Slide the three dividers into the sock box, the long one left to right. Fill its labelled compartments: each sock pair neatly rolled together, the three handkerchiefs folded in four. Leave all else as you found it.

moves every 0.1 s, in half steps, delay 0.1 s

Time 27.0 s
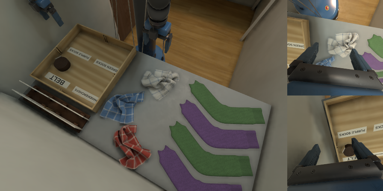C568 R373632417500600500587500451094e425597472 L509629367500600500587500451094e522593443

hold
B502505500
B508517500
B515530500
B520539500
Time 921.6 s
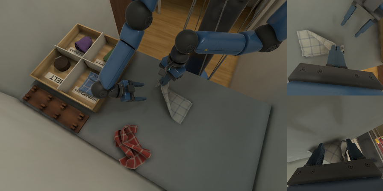C568 R493667326574563523483485597065e491587365 L516646327474595483442499582002e609603351

R499500502496494502500 L502500504498526499500
L502500504498516499500
R501500503500498500500
hold
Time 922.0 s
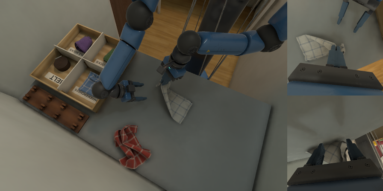C568 R492667326573564524480486597065e492587366 L517646328472595485453500588002e610603351

hold
R499500497497498501500 L499500497503488499500
R498498496497494501500 L499500497504476500500
R499498497500494500500 L499498497504472500500
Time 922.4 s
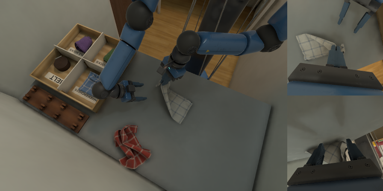C568 R492667326572565525478487597065e492587365 L516646328474595485445498584002e609603351

R499498497500494500500 L498498496505474499500
R499498497497494501500 L498498496505474499500
R501498498497494501500 L499500497505472499500
R501498498498494499500 L498500499504472500500
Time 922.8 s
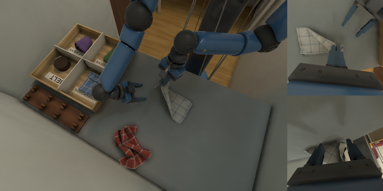C568 R492667326571565528473488596065e491586363 L516646327478596483429496570002e607603351

R502498497498492499500 L498498499504474500500
R501498498499492502500 L499498497505474499500
R501500498499494502500 L499498497505472499500
R503500499497494501500 L499498497503472502500
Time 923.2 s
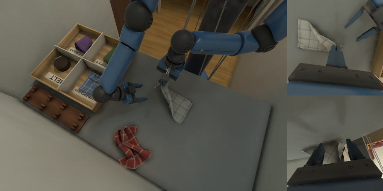C568 R492667325569566531468489594065e491585361 L516645326482597483416494554002e604603350

R503498499497494501500 L498498499502472504500
R503498502497494501500 L498498499501470505500
R503498499497494501500 L499498497500470504500
R503500499499492502500 L499498497500472504500
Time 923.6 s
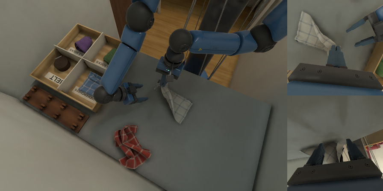C568 R493666325567567532464491593065e493585362 L515645326483596480406490534002e603602350

R503500499499492502500 L498498496501472505500
R503498499497494501500 L498498496502472504500
R504498500497494501500 L499498497502470504500
R504500500497494501500 L498498499501470505500
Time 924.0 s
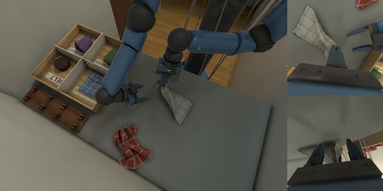C568 R494666325565568535459492591065e494586361 L515645325484596478402487512002e602602350

R506500501499494502500 L498498499500474504500
R504498500500496500500 L500498500499484502500
hold
hold
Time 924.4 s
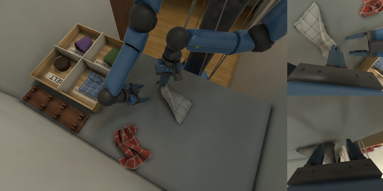C568 R494666325563568537456493590065e495586361 L515645325485596475401485500002e601602350

hold
L500500500
hold
R497500501499500502500
R482498499496506507500 L500500500502500501500
R466494499492514509497 L500500500503502499500
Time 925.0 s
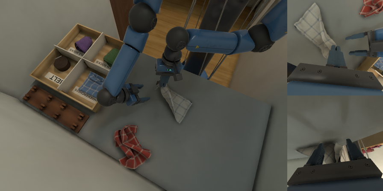C568 R494666325563569536457493590065e495587363 L515645325485596476401485500002e601602350

R459492499490518513500 L500498500
R460494502490518513500 L498498499501502498500
R463494504490516513500 L498500499501504498500
R466492503492516514497 L498500499
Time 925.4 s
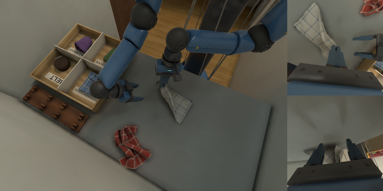C568 R485665325560577522470496595062e496592371 L514645325486596477401486501002e601602350

R470492504492518514500 L498498499502502501500
R474492506490518513500 L499498497503502499500
R477492508494520515500 L499500497501504498500
R478492510498524515496 L498500499501504498500
